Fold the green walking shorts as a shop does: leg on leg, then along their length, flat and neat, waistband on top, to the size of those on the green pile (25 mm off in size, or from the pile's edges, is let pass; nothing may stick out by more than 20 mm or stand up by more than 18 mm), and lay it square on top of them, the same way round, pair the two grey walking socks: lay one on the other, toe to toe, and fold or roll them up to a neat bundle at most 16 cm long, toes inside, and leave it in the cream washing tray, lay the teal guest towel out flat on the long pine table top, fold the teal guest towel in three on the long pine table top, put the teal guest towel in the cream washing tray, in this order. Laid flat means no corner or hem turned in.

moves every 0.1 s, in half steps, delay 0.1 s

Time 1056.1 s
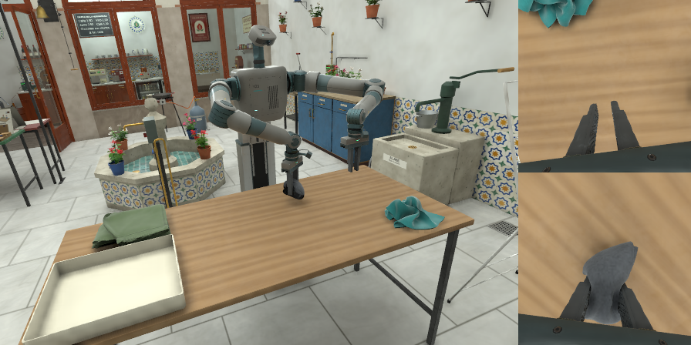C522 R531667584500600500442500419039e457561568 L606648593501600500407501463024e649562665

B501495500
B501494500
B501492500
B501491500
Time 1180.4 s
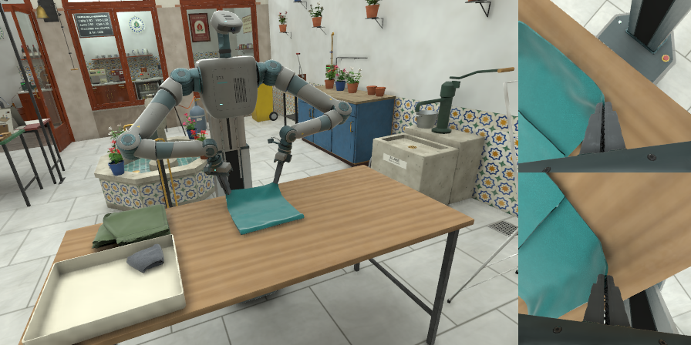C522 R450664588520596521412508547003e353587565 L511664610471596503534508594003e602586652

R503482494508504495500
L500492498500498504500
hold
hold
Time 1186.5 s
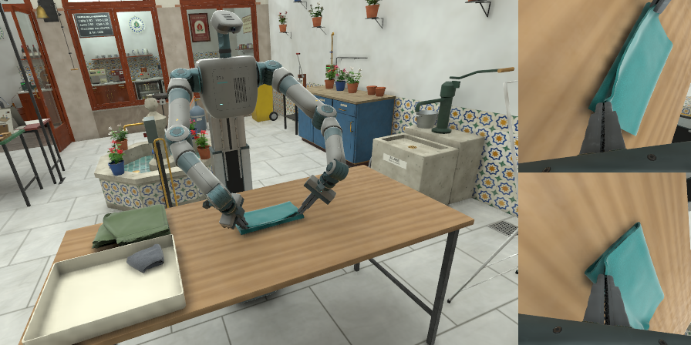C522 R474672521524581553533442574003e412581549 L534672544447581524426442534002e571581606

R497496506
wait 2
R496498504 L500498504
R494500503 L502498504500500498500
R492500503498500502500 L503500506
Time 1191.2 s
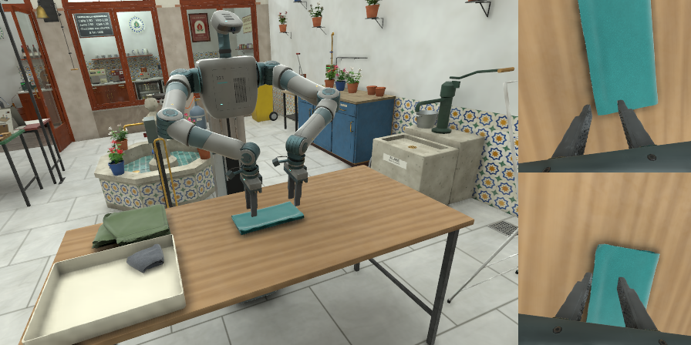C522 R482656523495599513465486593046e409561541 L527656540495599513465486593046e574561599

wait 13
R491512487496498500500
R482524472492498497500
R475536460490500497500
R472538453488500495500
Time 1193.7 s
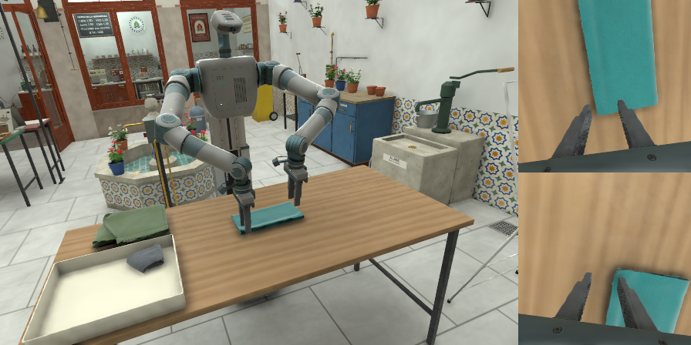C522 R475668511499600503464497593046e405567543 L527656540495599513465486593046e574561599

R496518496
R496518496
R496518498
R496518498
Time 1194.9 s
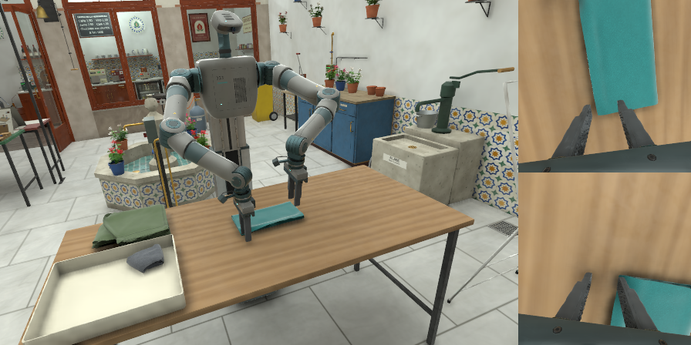C522 R475678510499600503464497593046e408572545 L527656540495599513465486593046e574561599

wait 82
R498492502
R498484502
R498478502
R500474502
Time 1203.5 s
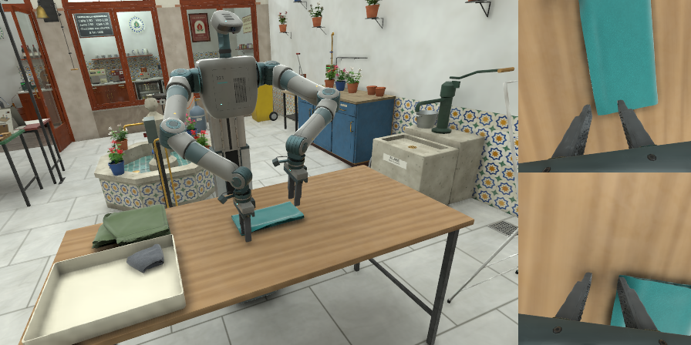C522 R475677510499600503464497593046e408572545 L527656540495599513465486593046e574561599

R500474504
R502472504
R505472514502500500500
R512468527506500503500
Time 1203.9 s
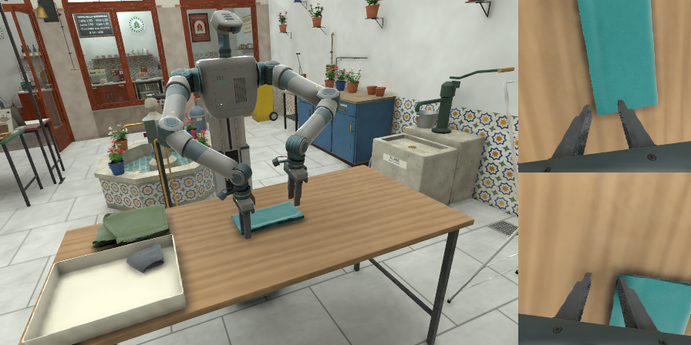C522 R475674510499600503464497593046e407570544 L527656540495599513465486593046e574561599

R517468538508500503500
R522466542510500503500
R522466544510500503500
R522466542510500505500
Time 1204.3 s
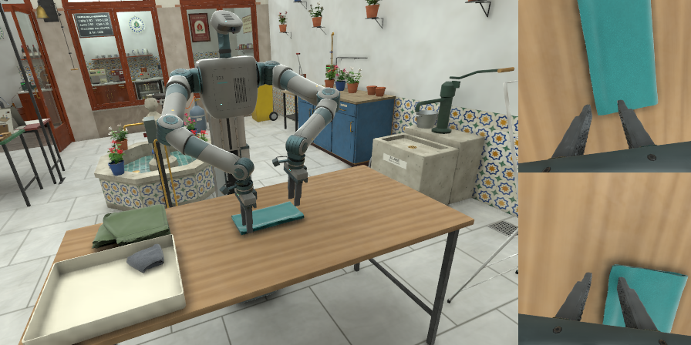C522 R477669514498600506464493593046e407568543 L527656540495599513465486593046e574561599

R522466544510500505500
R522468542
R515476531506500503500
hold
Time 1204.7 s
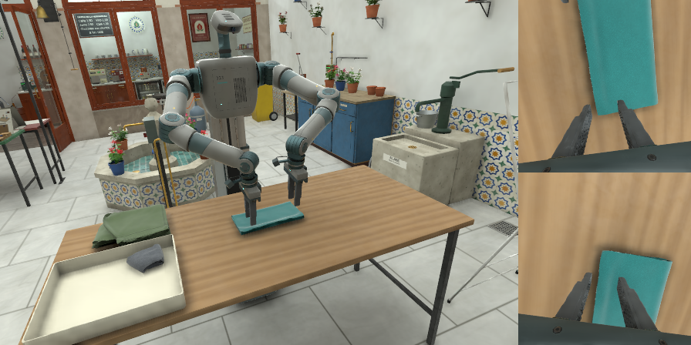C522 R481664521495599511465488593046e410566543 L527656540495599513465486593046e574561599

hold
hold
hold
hold
hold
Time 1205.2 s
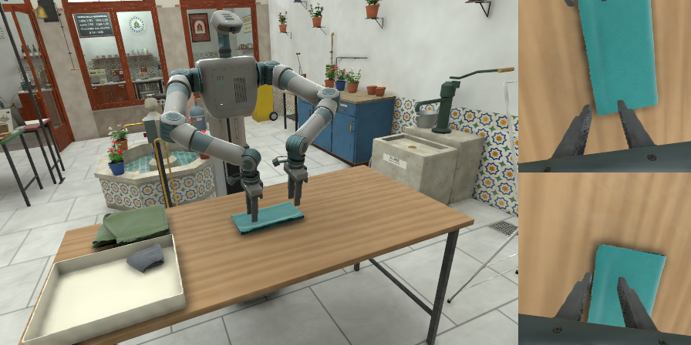C522 R482662523495599512465486593046e410565543 L527656540495599513465486593046e574561599

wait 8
R500506502 L500514502
R500514502502500500500 L500530502
R500522500 L500544500502500500500
R500524500 L500550500
R500524500502500500500 L500552500502500500500
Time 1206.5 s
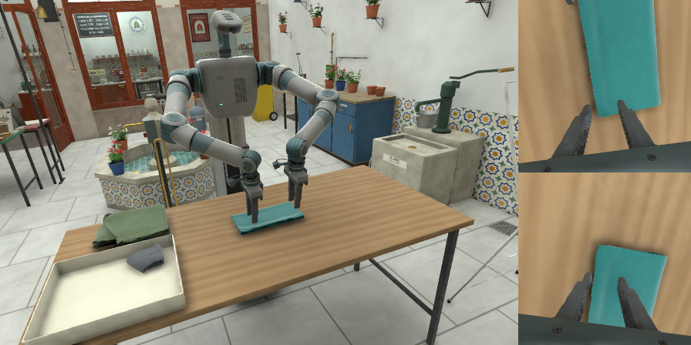C522 R482664523495599513465486592046e411567543 L527660539495599513465486593046e573563599

R500524500 L500550500
R500526500 L500546502e474526494
R500532502 L500542502500500500500
R498536502 L500538502
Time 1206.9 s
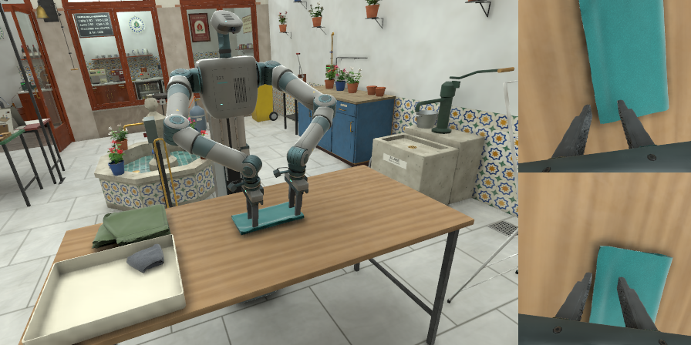C522 R482669522495599515465485592046e413569544 L528668539494599515465484592046e570568598

R498536502 L500536502
R498530500 L500530502
R500524502 L500524502
R500518502 L500518502
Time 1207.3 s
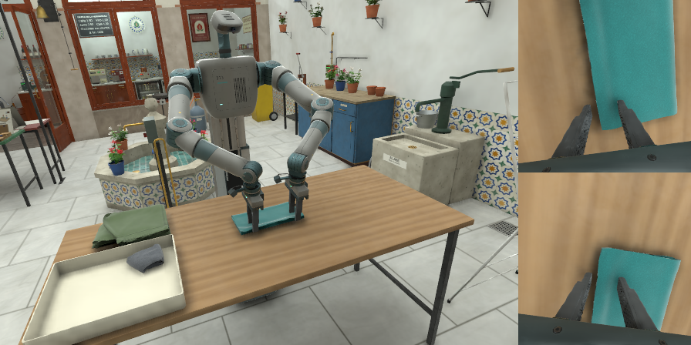C522 R482674522494599515465484592046e415573546 L528674539494599515465484592046e567571598

R500516502 L500516502
R500514502 L498516502
R500514502 L498514502
R498510502 L500510502
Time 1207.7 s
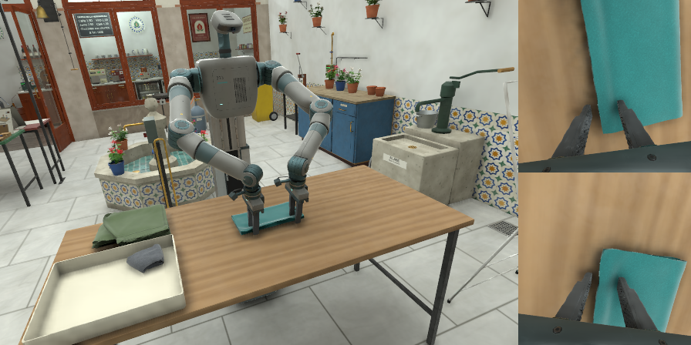C522 R482677522495599514465485592046e416574547 L528677539494599515465484592046e566573598

hold
hold
hold
hold
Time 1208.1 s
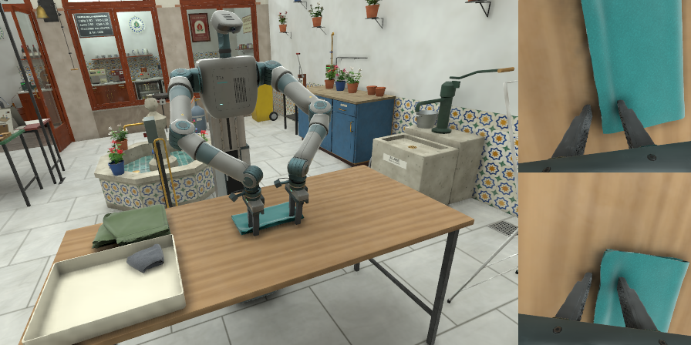C522 R482679522495599514465485592046e417575547 L528679539494599515465484592046e565574598

R500502504500500500496 L500502502500500500495
R498502504 L498502504
R497502506500500500493 L497500506500500500493
R497502508 L497500506
R497502508498500500496 L497500508498500500495
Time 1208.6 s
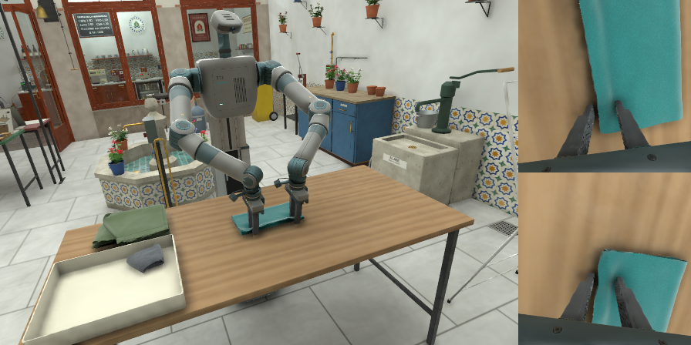C522 R482679522494599515465484592038e417575547 L527679539494599515465484592038e565574598

R495502510
R495502510498500500495 L497500510498500500496
R495502510
R495502510500500500495 L497500510500500500495
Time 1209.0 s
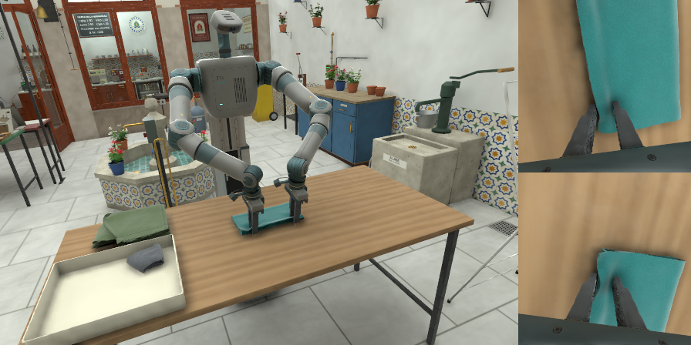C522 R482678523494599514465485592029e416575547 L527678540494599515465484592029e566574598

R495502510 L497502510
R495502510500500500496 L497502510500500500496
R495502510 L497502510
R495502510500500500495 L497500510500500500495
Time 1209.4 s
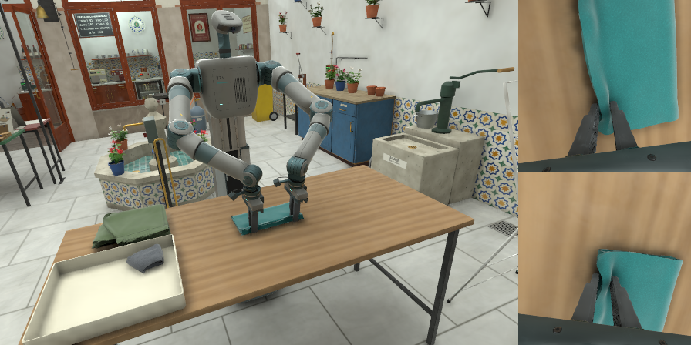C522 R481678524494599514465485592021e415575547 L527678541494599515465484592021e567574599

R495502510 L497500510
R495502510500500500493 L497502512500500500493
R495502510 L497502512
R495502512 L497502512
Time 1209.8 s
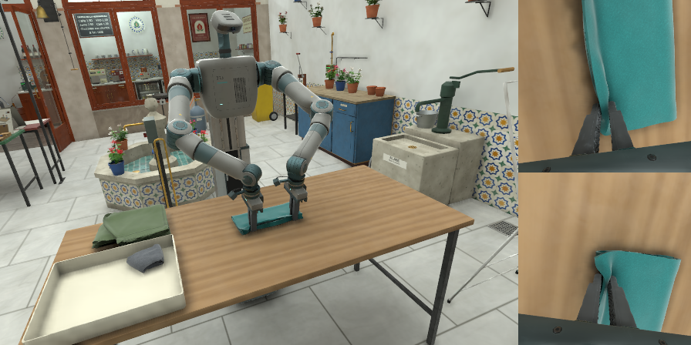C522 R481678525495599514465485592013e414575547 L527678542494599515465484592015e567574599

hold
hold
R496504504500500500496 L499502506500500500507
R496504504500500500490 L500502504500500500490
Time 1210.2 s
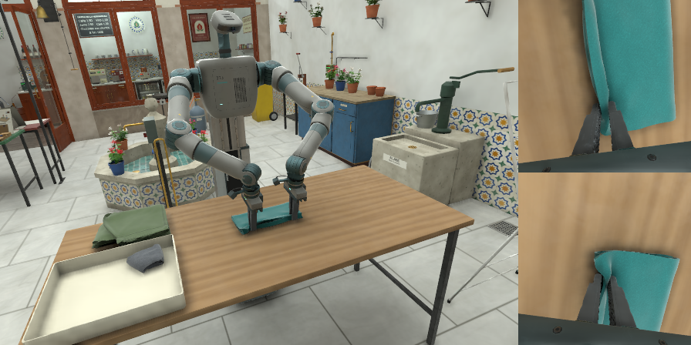C522 R481678526495599514465485592013e413575546 L526678543494599515465484592015e568574600

R496504504500500500494
hold
L499504506502500500495
hold
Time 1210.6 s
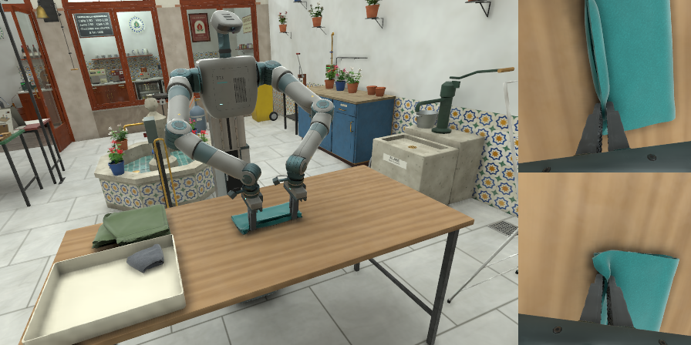C522 R481678526495599514465485592009e413574546 L526678543494599514465485593008e568573600

hold
hold
hold
R498498504 L500498504
R498490504 L500492504
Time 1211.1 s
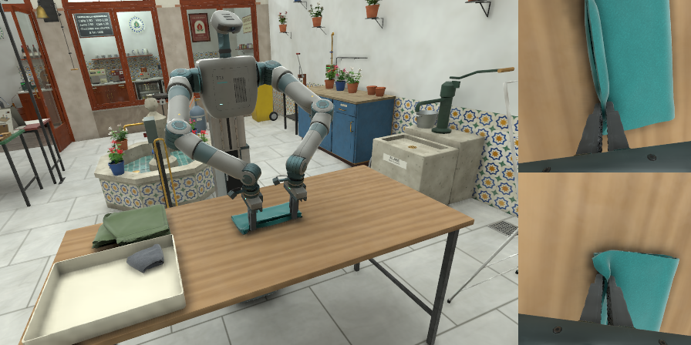C522 R481678526495599514465485592009e413575546 L526678543494599515465484592008e568574600

R498484504 L500484504
R498480504 L498480504
R500476502 L500476504
R500472504 L500474504e506480497
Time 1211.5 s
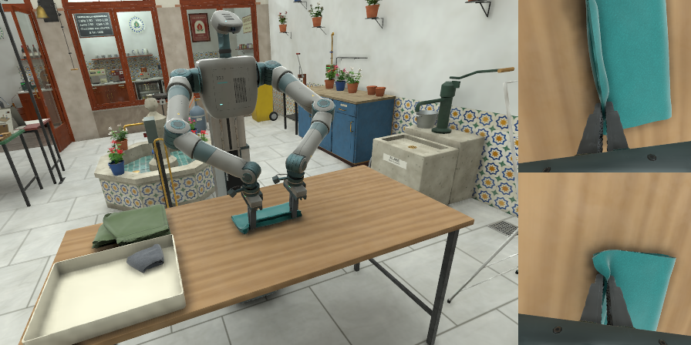C522 R481676526495599514465485592008e412574546 L526675543494599515465484592007e569573600

R497462510 L497464510498500498500
R495454516 L495454516
R492446519498500500500 L492444519
R490442519 L492442521498500500500
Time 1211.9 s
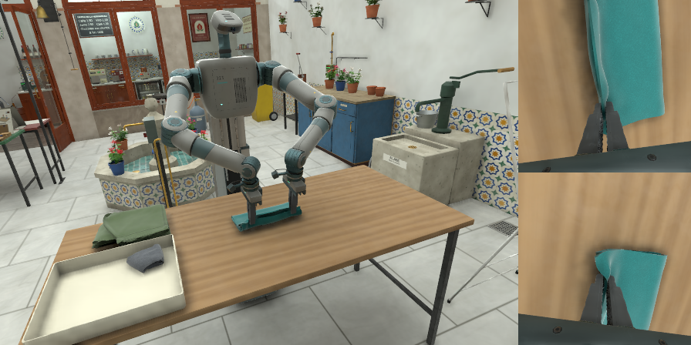C522 R480670527495599514465485592008e410571545 L526670544495599514465485593007e571569600

R490442521498500500500 L492442521
R492442523 L492442521498500500500
R490442525496500500500 L492442527498500500500
R489442531496500498500 L489442529496500498500
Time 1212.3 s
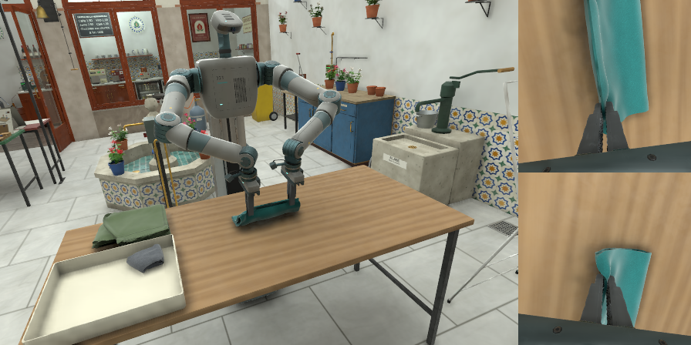C522 R479661530495599512465487593008e405565542 L525661547495599513465486593007e576564601

R487442533494500497500 L487442533494500497500
R487442535494500497500 L487442535492500497500
R487444535492500497500 L487442535492500497500e525464510
R485442533492500497500 L489444535492500497500
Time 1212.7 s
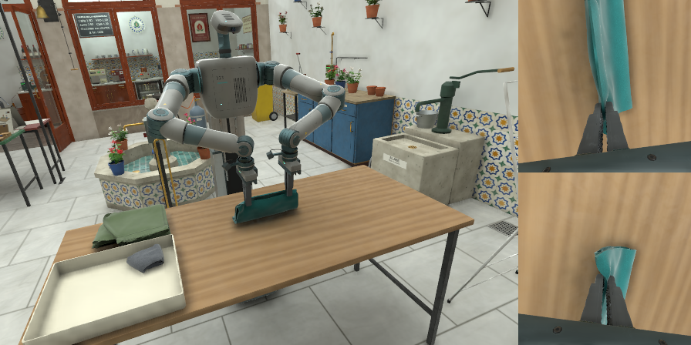C522 R477652535496600509465490593008e400560541 L523652552496600509465490593007e581559603

R485444529492500497500e470466493 L485444529492500497500
R482446524490500497500e472464494 L484444525492500497500
R482446521490500497500 L482446521490500495500
R480446520490500495500 L482446519488500495500
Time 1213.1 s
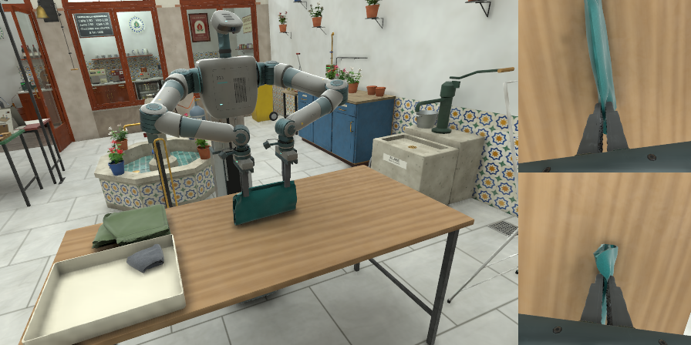C522 R475644539498600504464496593008e395555540 L521643556498600504464495593007e585553605

R482446519488500495500 L482446519488500495500
R480446516488500495500 L482444517488500495500
R479444508488500497500 L479444508488500495500
R476442498488500497500 L476444500488500495500
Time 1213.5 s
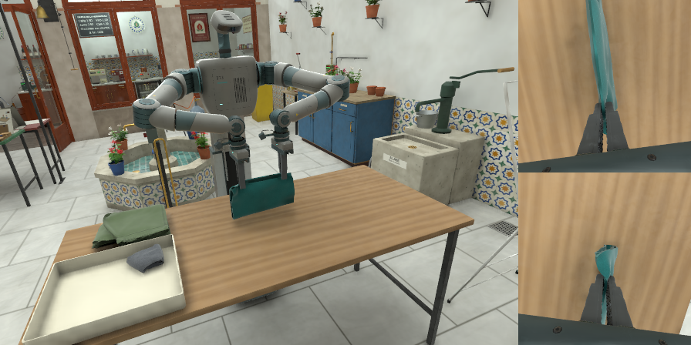C522 R472635542501600497465503593008e389550539 L518635559501600498464502593007e586548605

R473442492488500497500 L473442490488502495500
R471440487488500495500 L473442488488502495500
R471440485488500495500 L471440485488500495500e480464478
R473444488490500495500 L473442488488500495500e482464480
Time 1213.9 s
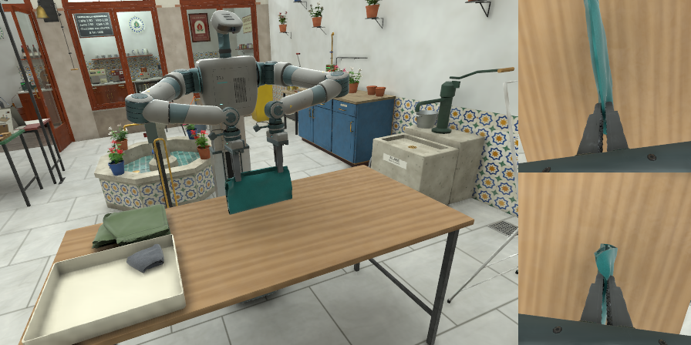C522 R468626540503600491465510593008e384544539 L514626557503600491465509593007e585543603

R481458490492500497500 L481458492e485472485
R488476497
L496490500
hold
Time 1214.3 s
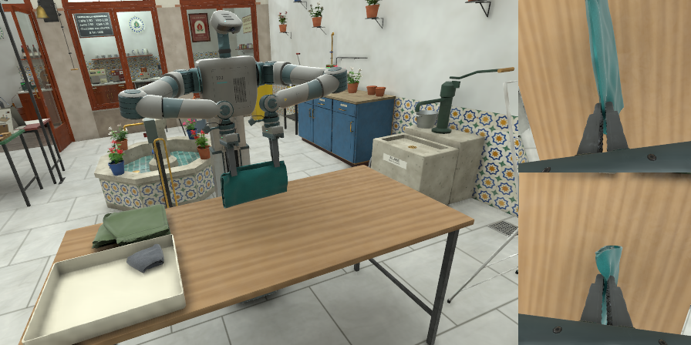C522 R465620539505599487465514593008e379540540 L511620555505599488465513593007e583539601

hold
hold
hold
hold
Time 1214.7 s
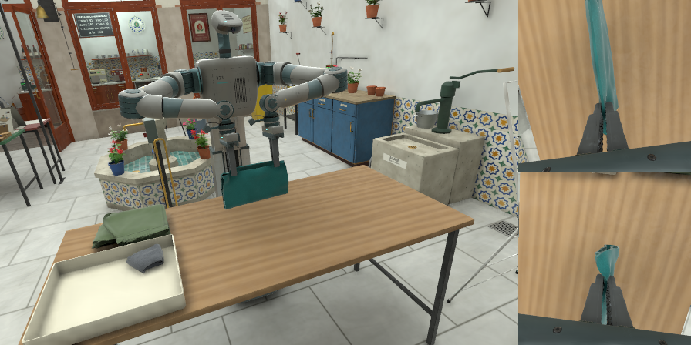C522 R465620539505599487465514593008e378540540 L511620555505599488465513593007e582538600

L502498504
hold
hold
hold
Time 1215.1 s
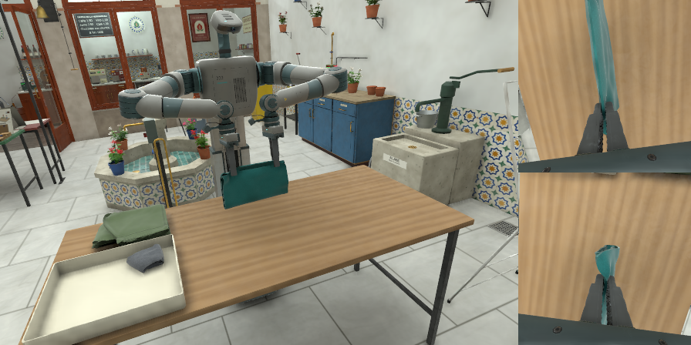C522 R465620539505599487465514593008e379540540 L511620555505599488465513593007e583538600

hold
hold
hold
L500498502
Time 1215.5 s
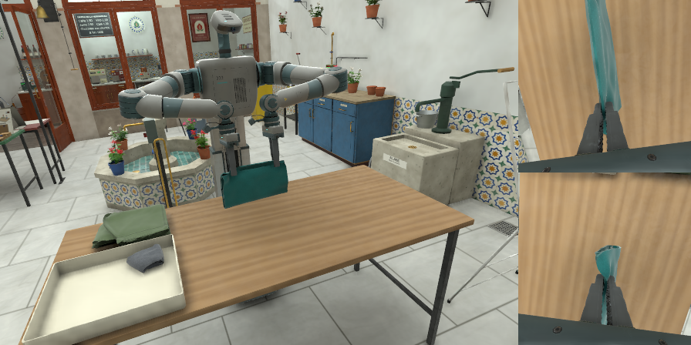C522 R465620539505599487465514593008e379540540 L511620555505599488465513593007e583538600

hold
hold
L500498502498500500500
hold
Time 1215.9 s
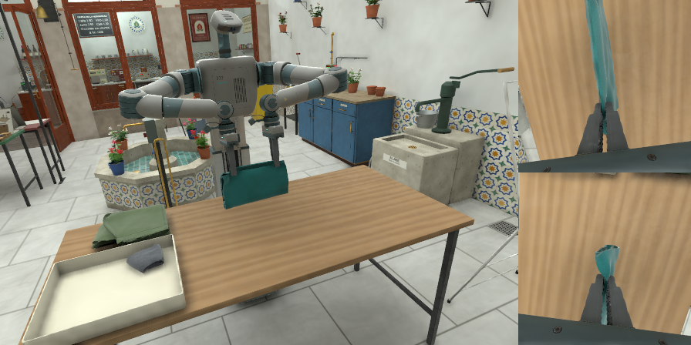C522 R465620539505599487465514593008e379540540 L511620555505599488465513593007e583538600

hold
hold
hold
hold
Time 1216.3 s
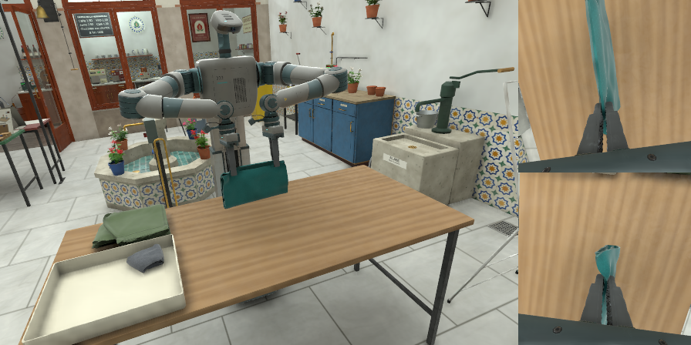C522 R465620539505599487465514593008e379540540 L511620555505599487465514593007e583538601

hold
hold
hold
hold
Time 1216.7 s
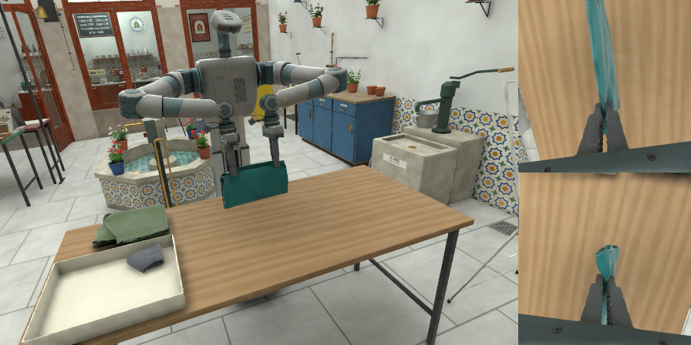C522 R465620539505599487465514593008e379540540 L511620555505599487465514593007e583538601

hold
B500498500
B501492500
B503484501
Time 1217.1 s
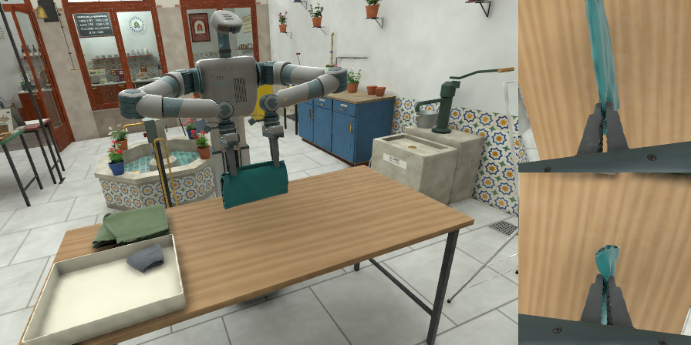C522 R465620539505599487465514593008e378540540 L511620555505599487465514593007e582538600

B505476501
B506468501
B507461501
B509454501
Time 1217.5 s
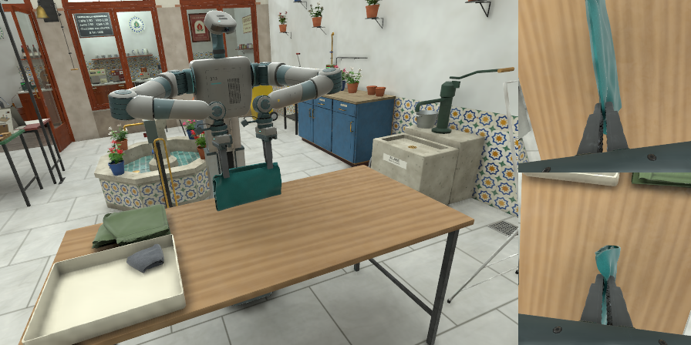C522 R456620533505599487465514592008e371540535 L501620550505599487465514593007e575538596

B510448502
B511443502
B511438502
B512434502
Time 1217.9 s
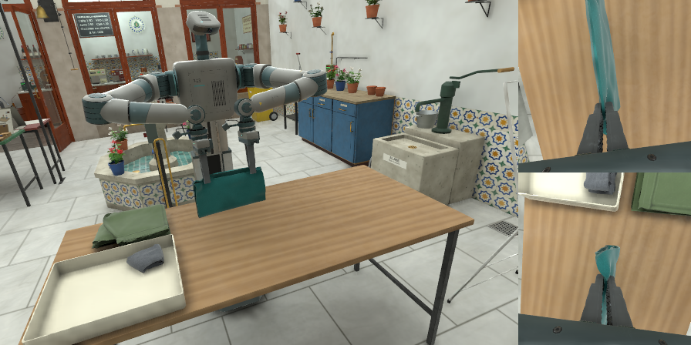C522 R437620522505599487464514592008e353540524 L483620539505599487464514592007e557538586

B513430502
B514428502
B514427502
B514427502
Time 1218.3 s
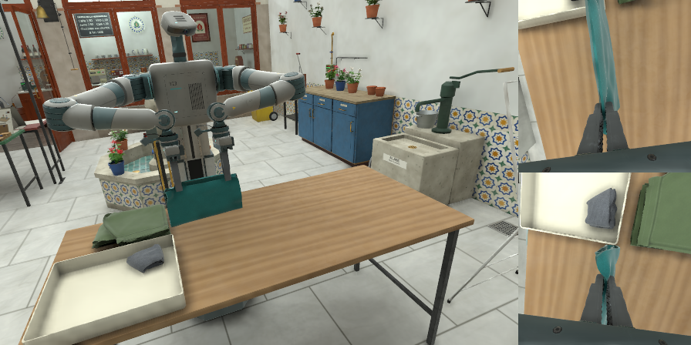C522 R412620507505599487463514592008e328540509 L457620525505599487464514592007e532538573

B513427502
B513429503
B513431503
B513434502
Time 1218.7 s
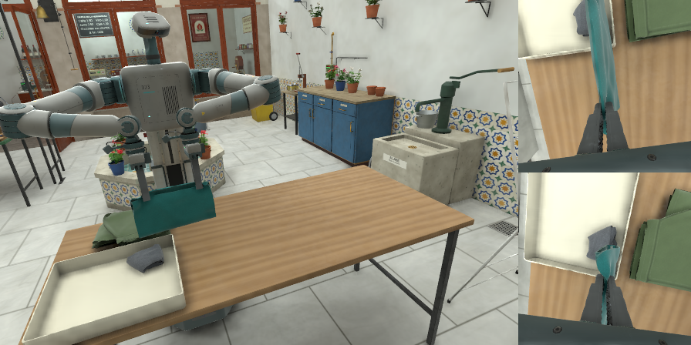C522 R386620492505599487463514592008e303540493 L431620510505599487463514592007e506538558

B511438502
B510444502
B509450501
B509456501
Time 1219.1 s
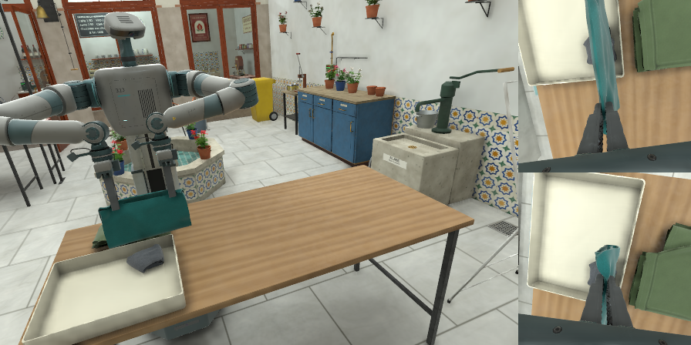C522 R365620479506599487462514592008e281540480 L410620497506599487463514592007e483538546

B507462501
B506469501
B504477501
B503486501
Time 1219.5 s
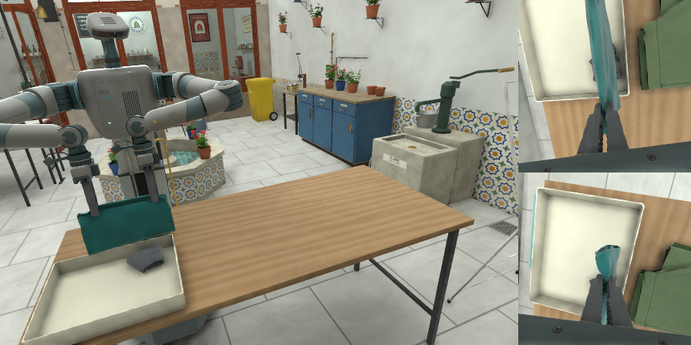C522 R354620472506599487462514592008e267540471 L399620490506599487462514592007e469538538

B501494500
hold
hold
hold
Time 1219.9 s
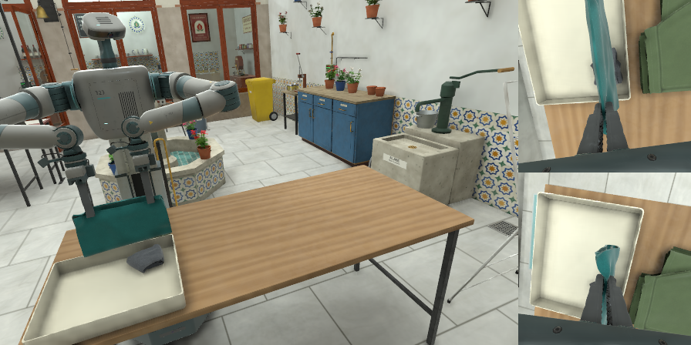C522 R351620470505599487462514591008e264540469 L396620488505599487462514592007e466538536

hold
hold
hold
hold
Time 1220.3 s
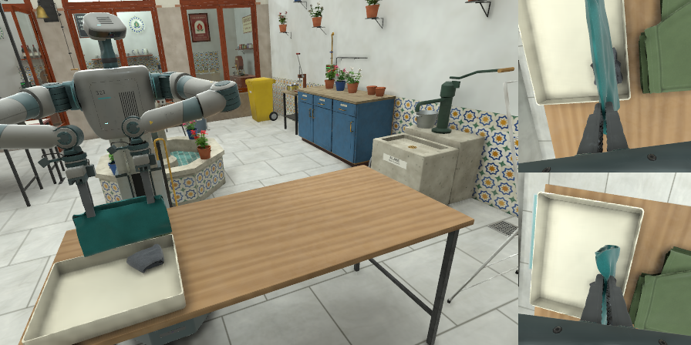C522 R351620470505599487462514591008e264540469 L396620488505599487462514592007e466538536

hold
hold
hold
hold
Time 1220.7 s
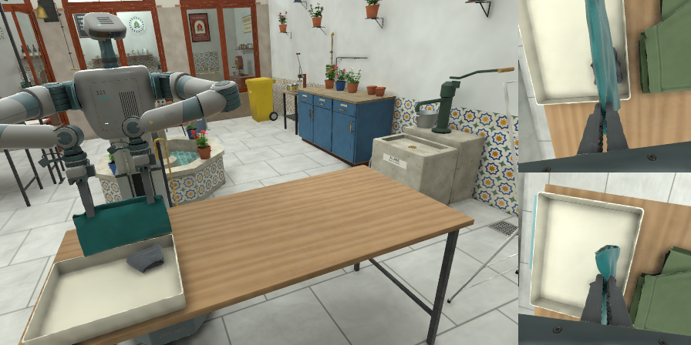C522 R351620470505599487462514591008e264540469 L396620488505599487462514592007e466538536

hold
hold
hold
hold
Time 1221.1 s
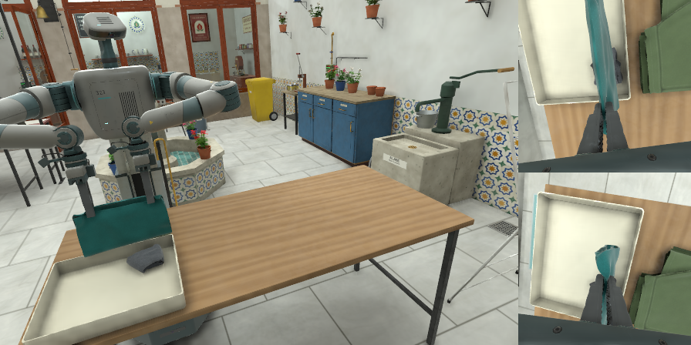C522 R351620470505599487462514591008e264540469 L396620488505599487462514592007e466538536

hold
hold
hold
hold
